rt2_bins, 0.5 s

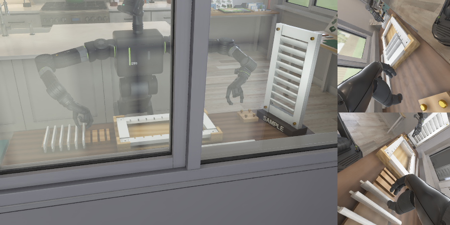R 448 -374 859, 21 -1 -98, 5 100 0, 22, tips 15 28 125, 24 66 125, 6 65 125, -10 40 66, -22 39 59. L 462 457 907, 42 5 -91, -12 99 0, 53, tips 15 -13 124, 24 -81 126, 6 -81 125, -10 -40 66, -22 -39 59. Base. Camera 1936 -357 1653, -86 25 -45, 27 96 1

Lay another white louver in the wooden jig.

0 128 128 116 128 128 128 214 128 132 127 128 126 128 128 126 128 128 128 128 128 128 128 128 128 128 128 128 128 113 128 128 128 128 128 128 128 128 128 128 128 128 128 128 128 128 128 128
